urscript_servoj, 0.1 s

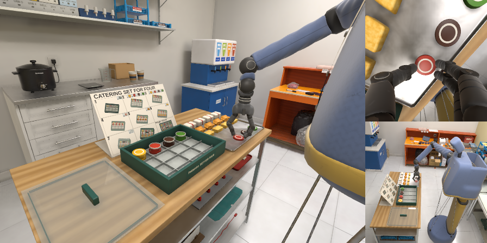R joints 85 69 -118 113 -60 -14 -81, 556 -485 38, 0 0 -100, -85 -53 0, 41, tips 0 -33 176, 15 31 178, -15 31 178. Torso joints 868. Base. Camera 132 407 471, 65 -66 -37, -71 -71 3
servoj([1.4850, 1.2013, -2.0678, 1.9712, -1.0471, -0.2488, -1.4218])
rq_move(186)
set_thumb([0.000, -0.033, 0.176])
set_index([0.015, 0.031, 0.178])
set_middle([-0.015, 0.031, 0.178])
set_torso([0.868])
set_base([0.000, 0.000, 0.0000])

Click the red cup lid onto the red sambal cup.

servoj([1.4723, 1.2007, -2.0680, 1.9662, -1.0310, -0.2576, -1.4283])
rq_move(185)
set_middle([-0.015, 0.032, 0.178])
set_base([0.000, 0.000, 0.0002])
